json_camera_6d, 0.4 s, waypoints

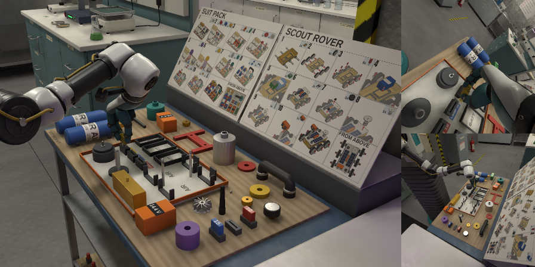R -208 8 1153, 7 89 45, -68 -29 68, 19, tips 14 30 124, 24 60 124, 6 67 124, -10 43 56, -22 42 51. Base. Camera 535, 0 -91 -42
{"arm": {"position": [-0.208, 0.008, 1.153], "rotation": [-0.735, 0.352, -0.580, -0.675, -0.292, 0.677], "gripper": 0.019, "thumb": [0.014, 0.030, 0.124], "index": [0.024, 0.060, 0.124], "middle": [0.006, 0.067, 0.124], "ring": [-0.010, 0.043, 0.056], "little": [-0.022, 0.042, 0.051]}, "base": [0.000, 0.000, 0.000]}

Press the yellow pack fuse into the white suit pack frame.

{"arm": {"position": [-0.209, 0.004, 1.150], "rotation": [-0.738, 0.344, -0.581, -0.672, -0.295, 0.679], "gripper": 0.003, "thumb": [0.014, 0.055, 0.114], "index": [0.023, 0.058, 0.123], "middle": [0.005, 0.047, 0.116], "ring": [-0.010, 0.043, 0.056], "little": [-0.021, 0.042, 0.051]}, "base": [0.000, 0.000, 0.000]}
